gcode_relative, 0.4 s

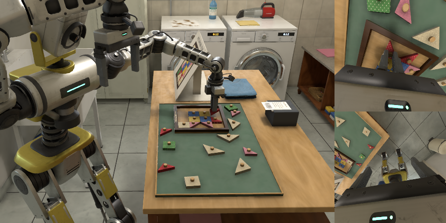R 340 -33 438, 0 0 -100, 0 -100 0, 110. L 313 601 55, 0 1 -100, 73 -68 -1, 12. Base. Camera 876 -600 743, -50 72 -48, 83 56 -1

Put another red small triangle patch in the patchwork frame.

T2 G91 G1 X-0.9 Y-0.8 Z-9.6 A0.0 B0.0 C0.0 S0.4
